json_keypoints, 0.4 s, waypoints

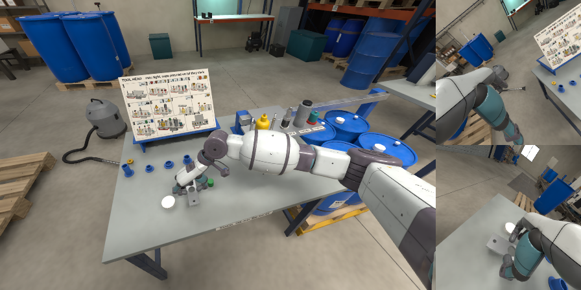R 586 -1 41, 0 0 -100, -2 100 0, 21, tips 25 29 134, 26 85 136, 9 56 80. L 636 544 434, 1 0 -100, -100 -1 -1, 119, tips 21 14 152, 30 -130 154, 6 -130 154. Base. Head -14 44. Camera 219 -20 647, 70 -18 -69, -24 -97 0
{"right": {"points": [586.5, -1.4, 161.2, 586.5, -21.2, 41.1, 585.6, 19.4, 41.3], "thumb": [24.6, 29.3, 134.2], "index": [25.8, 84.8, 135.7], "middle": [8.6, 55.7, 80.0]}, "left": {"points": [634.8, 544.2, 553.5, 566.0, 543.5, 433.1, 705.0, 544.4, 433.9], "thumb": [21.4, 13.5, 151.9], "index": [29.9, -129.6, 153.6], "middle": [5.8, -130.1, 154.5]}, "base": [0.0, 0.0, 0.000], "head": [-0.246, 0.766]}

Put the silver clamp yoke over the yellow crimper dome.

{"right": {"points": [594.9, -14.1, 228.8, 590.8, -25.6, 108.8, 595.6, -0.4, 108.9], "thumb": [25.5, 47.1, 127.2], "index": [28.8, 67.8, 127.6], "middle": [8.6, 55.7, 79.9]}, "left": {"points": [634.7, 544.4, 553.5, 566.0, 543.7, 433.1, 705.0, 544.5, 433.9]}}
